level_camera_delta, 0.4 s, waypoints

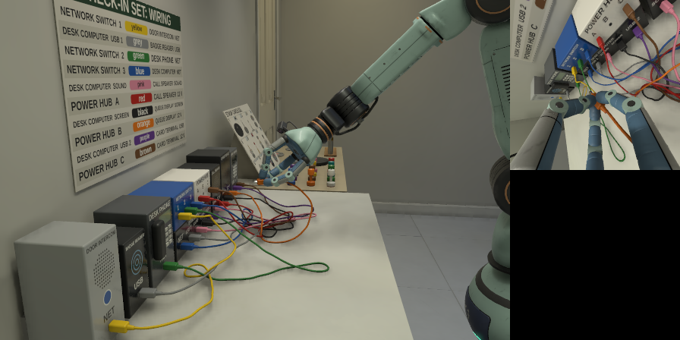R 21 222 905, -77 60 -22, 59 80 12, 5, tips 0 -6 144, 11 3 146, -11 7 147. Base. Camera 381, 0 22 98, 100 1 0

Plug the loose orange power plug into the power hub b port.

R421538564491555500496t500501500i478498488m522494487 B500500500
